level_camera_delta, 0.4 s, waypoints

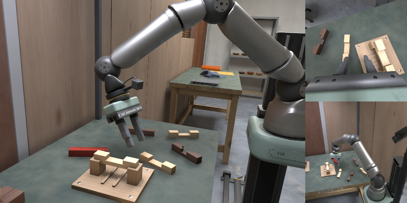R -33 291 634, 42 87 -26, -53 0 -85, 44. Base. Camera 1227, 2 26 97, 100 -6 0

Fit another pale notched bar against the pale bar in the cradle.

R523534541483513475500 B500500500
